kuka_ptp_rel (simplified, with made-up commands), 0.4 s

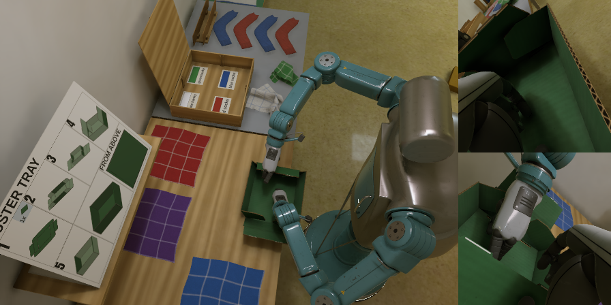R joints 94 29 -98 98 -86 41 163, 477 0 91, 1 5 -100, 14 99 5, 26, tips 17 19 106, 16 75 108, 6 44 74. L joints 38 37 -50 115 56 -65 -16, 415 84 -1, 1 -1 -100, -34 94 -1, 27, tips 16 -18 106, 16 -76 107, 6 -44 74. Torso joints 250. Base. Camera 467 628 1256, 13 -50 -85, -97 -25 0

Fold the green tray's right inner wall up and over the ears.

R: PTP_REL {A1 0.38, A2 -4.61, A3 -2.15, A4 -3.41, A5 -2.00, A6 2.61, A7 2.93}
R: GRIP(25.7)
L: GRIP(29.9)
L: SET_thumb({thumb_x 0.0, thumb_y -1.0, thumb_z 0.7})
